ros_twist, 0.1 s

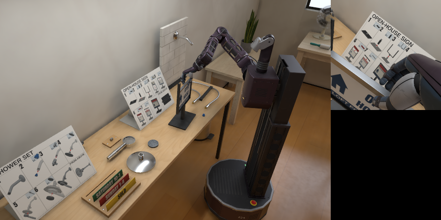R 480 -78 296, 7 23 -97, 97 -26 1, 21, tips 13 23 105, 18 56 106, 4 56 106, -11 56 102, -23 57 91. Base. Camera 491 1464 1161, 6 -81 -58, -100 -9 3

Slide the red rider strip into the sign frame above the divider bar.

twist: {linear: {x: 0.004, y: -0.001, z: 0.062}, angular: {x: 0.00, y: 0.01, z: -0.04}}
gripper: {position: 0.025}
thumb: {thumb_x: -0.005, thumb_y: -0.021, thumb_z: 0.000}
index: {index_x: 0.000, index_y: 0.025, index_z: 0.000}
middle: {middle_x: 0.000, middle_y: 0.020, middle_z: 0.000}
ring: {ring_x: 0.000, ring_y: 0.025, ring_z: 0.000}
little: {little_x: 0.000, little_y: 0.024, little_z: 0.000}
cmd_vel: {linear: {x: 0.000, y: 0.000}, angular: {z: 0.00}}
